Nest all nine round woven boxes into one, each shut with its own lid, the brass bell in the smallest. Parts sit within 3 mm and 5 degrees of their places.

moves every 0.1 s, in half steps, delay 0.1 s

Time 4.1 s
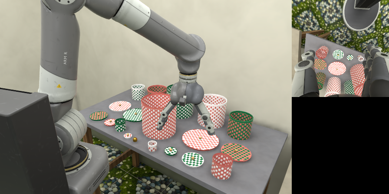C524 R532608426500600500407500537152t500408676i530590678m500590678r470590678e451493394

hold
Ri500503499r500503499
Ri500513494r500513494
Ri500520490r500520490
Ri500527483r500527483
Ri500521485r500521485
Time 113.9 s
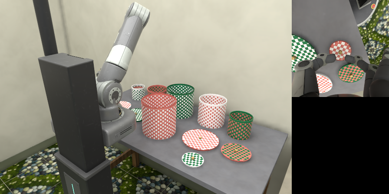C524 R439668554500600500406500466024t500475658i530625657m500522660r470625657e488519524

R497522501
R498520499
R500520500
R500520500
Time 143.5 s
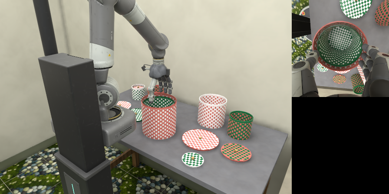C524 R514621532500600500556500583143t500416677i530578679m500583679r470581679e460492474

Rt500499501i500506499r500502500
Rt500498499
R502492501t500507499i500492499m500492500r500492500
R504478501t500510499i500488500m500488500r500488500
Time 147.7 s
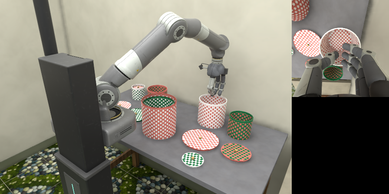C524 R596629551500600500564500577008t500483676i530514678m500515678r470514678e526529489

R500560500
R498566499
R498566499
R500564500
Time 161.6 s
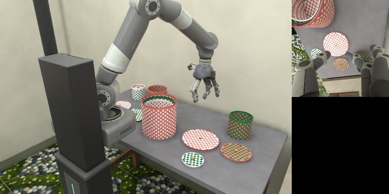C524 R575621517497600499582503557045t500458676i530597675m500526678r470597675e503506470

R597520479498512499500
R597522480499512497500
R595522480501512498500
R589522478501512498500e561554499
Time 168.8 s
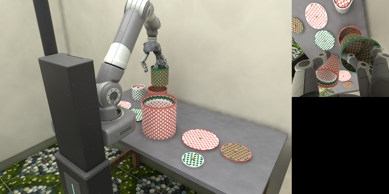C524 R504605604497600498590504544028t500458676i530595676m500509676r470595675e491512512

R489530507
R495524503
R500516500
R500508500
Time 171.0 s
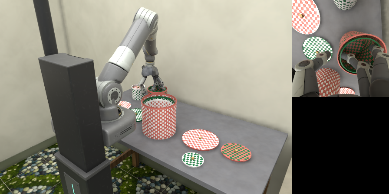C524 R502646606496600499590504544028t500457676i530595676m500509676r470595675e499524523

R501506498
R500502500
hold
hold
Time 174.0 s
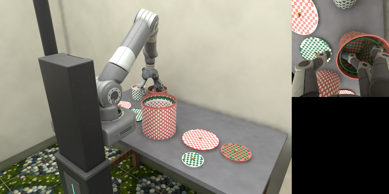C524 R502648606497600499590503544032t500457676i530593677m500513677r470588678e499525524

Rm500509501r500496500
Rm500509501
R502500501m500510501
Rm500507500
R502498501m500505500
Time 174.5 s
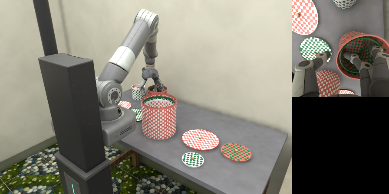C524 R502648606497600499590503544042t500457676i530593677m500523678r470584678e499525524

R498486499
R498474499
R499462497
R501454498
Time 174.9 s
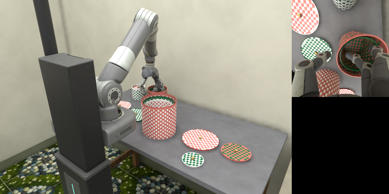C524 R502645606497600499590503544045t500458675i530593677m500526678r470584678e498523522

R500460500
R500470500
R500484500500500500500
R500490500
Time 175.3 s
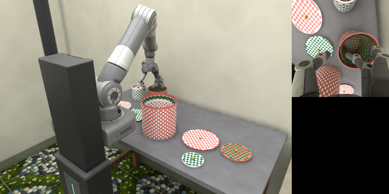C524 R502637606497600499590503544045t500458675i530593677m500526678r470584678e496520520

hold
hold
hold
hold
hold
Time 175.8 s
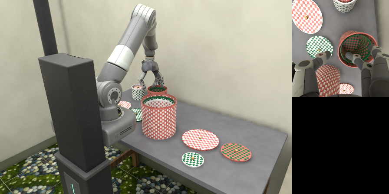C524 R502636606497600499590503544045t500458675i530593677m500526678r470584678e496520520

Ri500495501m500510500r500501501
hold
Ri500497501r500501501
Rr500503500
hold
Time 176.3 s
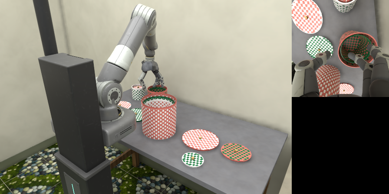C524 R502636606497600499590503544055t500458675i530589678m500536678r470588678e496520520

hold
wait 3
R497484501
R494470506
R481464521e492498504
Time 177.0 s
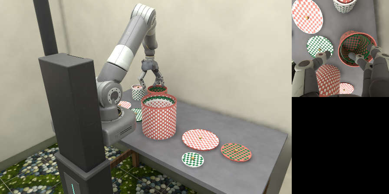C524 R502633606497600499590503544055t500458675i530589678m500536678r470589678e496519519

R463470538e488508519
R447486554e480520538
R434500567e475530553
R433506571501500498500e471536558
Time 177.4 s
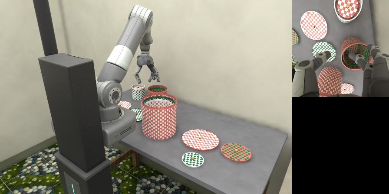C524 R491629618497600499590503544055t500458675i530589678m500536678r470589678e491523527

R433510571e468540559
R433512571e465544558
R434514569e463548557
R438520564501500498500e461552555
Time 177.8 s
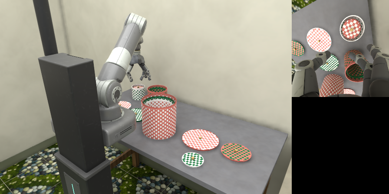C524 R478631632497600499590503544055t500458675i530589678m500536678r470589678e485530537

R444524558
R459532542
R477538526
R492534512
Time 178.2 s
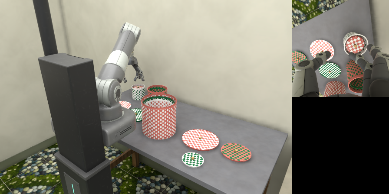C524 R466638643498600498590502544055t500458675i530589678m500536678r470589678e477544549

R497526503
R497514501
R500508500
hold
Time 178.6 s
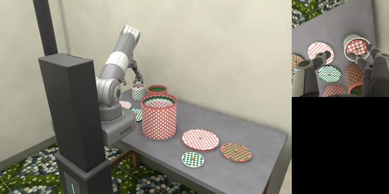C524 R466642644498600499590502544055t500458675i530589678m500536678r470589678e476546550

hold
hold
hold
hold
R498512499
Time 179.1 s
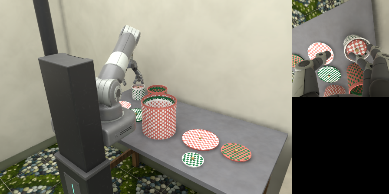C524 R466642644498600499590502544055t500458675i530589678m500536678r470589678e477545550

R498524499
R498528499
R498524499
R498520499
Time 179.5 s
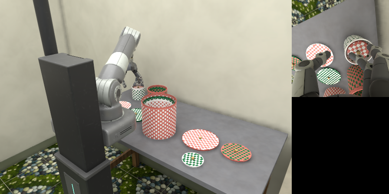C524 R465648644498600499590502544055t500458675i530589678m500536678r470589678e477548551

R500518500
R500512500
R501506498
R501502498
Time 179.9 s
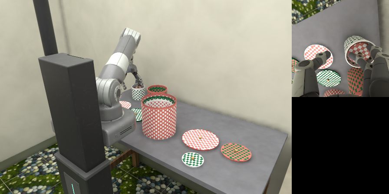C524 R465651644498600499590502544055t500458675i530589678m500536678r470589678e477549552

hold
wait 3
Rm500494502
Rm500492501
Rm500491500
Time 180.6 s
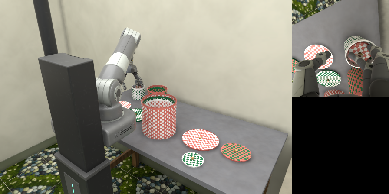C524 R465651644498600499590502544051t500458675i530589678m500532679r470589678e477549552

Rm500489499
Rm500490499
Rm500490499
R500500500m500489498
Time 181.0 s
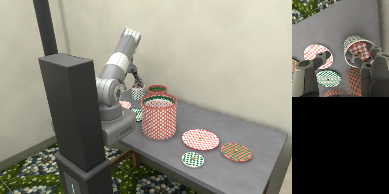C524 R466651644498600499590502544044t500457676i530587679m500524679r470587679e477549552

Ri500503499r500502499
Ri500505499m500490498r500504498
Ri500507498r500506497
Ri500509497r500508497
hold
R500500500
R500494500
R500486500
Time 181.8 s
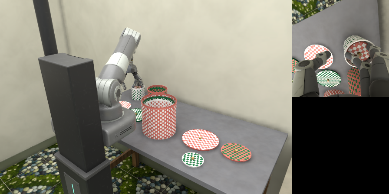C524 R465651644498600499590502544043t500457676i530588679m500524680r470588679e477549552

R502482501
R500484500
R500490500
R500494500
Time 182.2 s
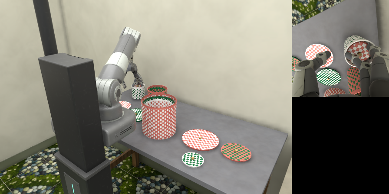C524 R465648644498600499590502544044t500458676i530588679m500525680r470588678e477547551

hold
hold
hold
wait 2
R501484498
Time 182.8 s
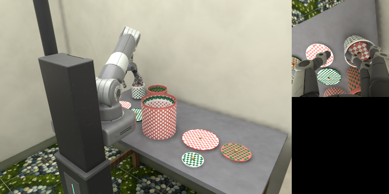C524 R465647644498600499590502544044t500458676i530588679m500525680r470588678e477547551

R503466497
R507448492
R513436485e509466478
R522424476e516456469
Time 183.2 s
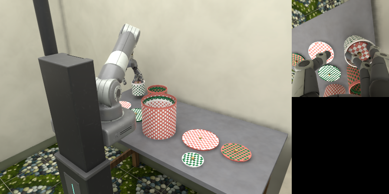C524 R467637642498600499590502544044t500458676i530588679m500525680r470588678e477541548

R532420466
R533418462
R536420459
R542426455
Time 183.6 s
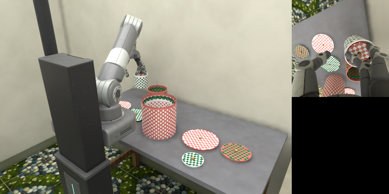C524 R473621636498600500590502544044t500458676i530588679m500525680r470588678e480532541

R549434446
R555448440
R561464435497500501500
R564478432
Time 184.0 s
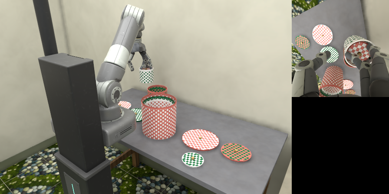C524 R486607621498600500590502544044t500458676i530588679m500525680r470588678e484518525

R562488432e525466443
R554498437e522474450
R546506449e514482463
R529518467e509492480
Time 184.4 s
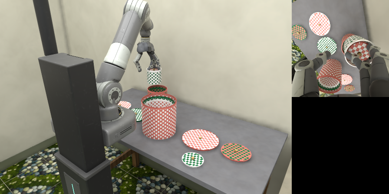C524 R498606608497600499590503544044t500458675i530588679m500525680r470588678e489511514

R519528481499500502500e507500492
R509528490e506504500
R503522497
R500514500
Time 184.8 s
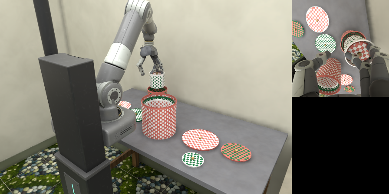C524 R501612605496600499590504544044t500458675i530588679m500525680r470588678e490512513

R500506500
R501502498
hold
hold
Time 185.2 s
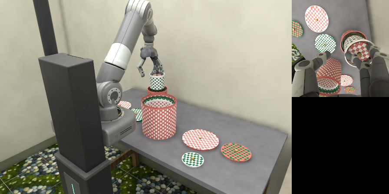C524 R501613605496600499590504544044t500458675i530588679m500525680r470588678e491512513

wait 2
R499512502
R499528502
R500538500
R501540498
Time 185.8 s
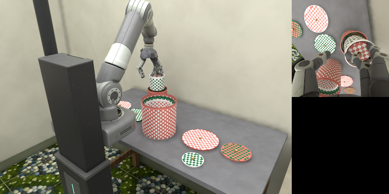C524 R501618605496600499590504544044t500458675i530588679m500525680r470588678e492514515

R501546498
R500556500
R500566500
R501568498
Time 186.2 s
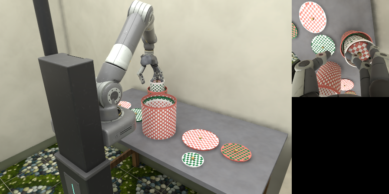C524 R501629605496600499590504544044t500458675i530588679m500525680r470588678e494518518

R501566498e519526519
R501562498
R501546498
R500528500
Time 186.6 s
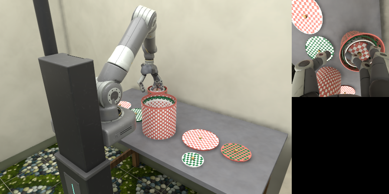C524 R501644605496600498590504544044t500458675i530588679m500525680r470588678e497523522

R498514499
R500508500
hold
hold
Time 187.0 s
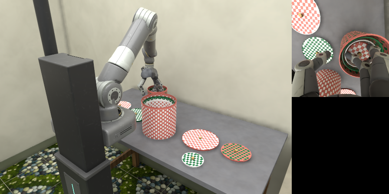C524 R501647605496600499590504544044t500458675i530588679m500525680r470588678e498524523

hold
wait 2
R499504497
R499506497
hold
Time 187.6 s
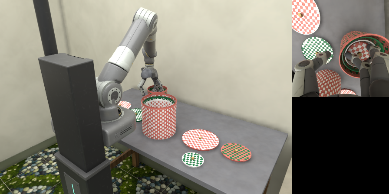C524 R501648605496600499590504544044t500458675i530588679m500525680r470588678e498524523

R500502500
hold
hold
R500498500t500501500i500501500r500501500
Rm500493499
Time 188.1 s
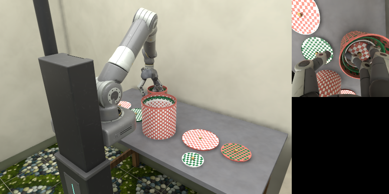C524 R501648605496600499590504544044t500458675i530588679m500525680r470588678e498524523

hold
Ri500501500r500501500
Rm500495498
hold
Rm500501500
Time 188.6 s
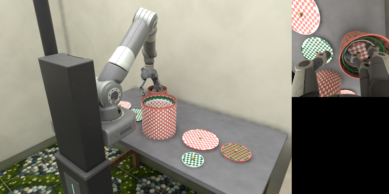C524 R501648605497600499590504544041t500458676i530586681m500523680r470586680e498524523

Ri500501499r500501499
Rm500502500
hold
Rm500501500
Rm500502500
hold
Rm500502500
Rm500502500
Rm500502500
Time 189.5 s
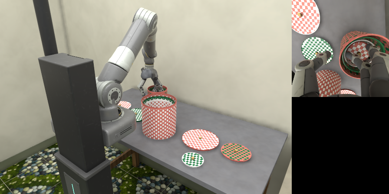C524 R501648605497600499590504544047t500459675i530586680m500529681r470586679e498524523

Rm500502500
Rm500502500
Rm500502500
Rt500499500m500504500
R504500501
R508500502
hold
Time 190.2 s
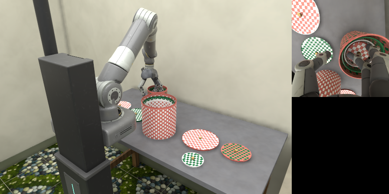C524 R501648605497600499590504544051t500458675i530586680m500533681r470586679e498524524

R502498501
R498490499
R494480498
R495474496m500502499
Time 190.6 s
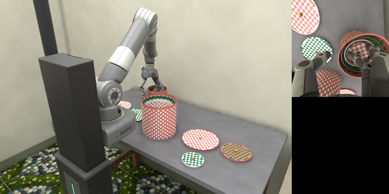C524 R501646605497600499590503544052t500458675i530586680m500533681r470587679e497523523

R497472497m500503498
R498466499
R500462500
R500470500
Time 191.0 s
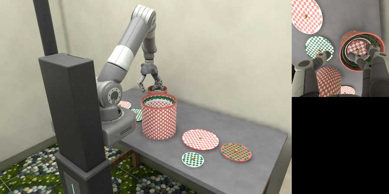C524 R501639604497600499590503544054t500458675i530586680m500536679r470587679e495520520

R500480500
R500488500
R502494501
hold
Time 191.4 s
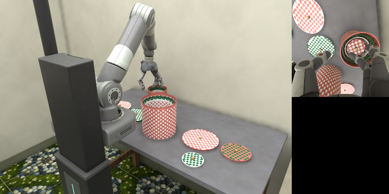C524 R501635605497600499590503544054t500458675i530586680m500536679r470587679e495519519

R500500500
hold
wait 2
Rt500497501i500502500m500503500r500502500
Rt500485505i500512495m500516503r500511496
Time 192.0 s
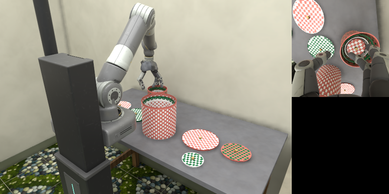C524 R501635605497600499590504544054t500458675i530586680m500536679r470587679e495519519

Rt500467505i500517492m500535504r500523489
Rt500457500i500525486m500544500r500525487
Rm500537496r500524485
Ri500516489r500514489
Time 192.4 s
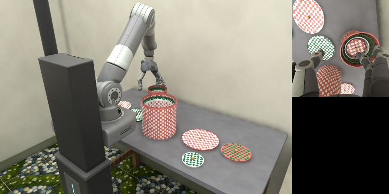C524 R501635605497600499590504544130t500423680i530609669m500576682r470612667e495519519

Rt500489496i500513490m500509497
Rr500505496
Rr500507494
R501490498t500506499m500492500
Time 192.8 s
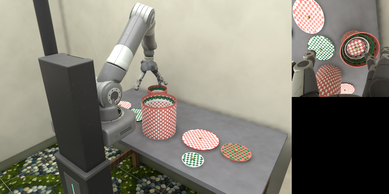C524 R501635605497600499590504544152t500409676i530624658m500590678r470619662e495519519

R501474496t500512500m500488500
R505460483500504500500t500512500m500489500
R513450464500508500500t500510500m500489500
R521452440500510500500t500507500m500489500
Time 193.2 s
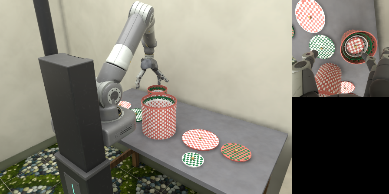C524 R501630603497600499590503543136t500419676i530624657m500578678r470624657e493516516

R528462419498512499500t500506500m500489500e488456431
R532470407498516499500t500506499m500489499
R535474404500516500500t500507499m500489499
R533472403500516500500t500508500m500488500
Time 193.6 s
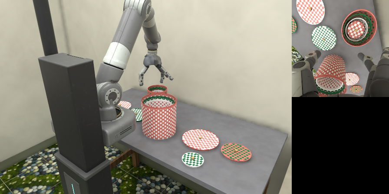C524 R508621584497600500595502532111t500428676i530624657m500563678r470625657e488503497

R533472403497516501500t500508500m500487501
R533476403497516501500t500509500m500487498
R535484404498516499500t500509500m500488493
R535490402498516499500t500509500m500488487
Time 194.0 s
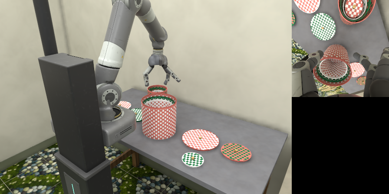C524 R516615562498600501598502520086t500437676i530624657m500547677r470625657e477496484

R535496402498516499500t500509500m500488485
R536500400498516499500t500510500m500489490
R534500400497518501500t500510497m500490495
R534500402498518499500t500512490m500491498
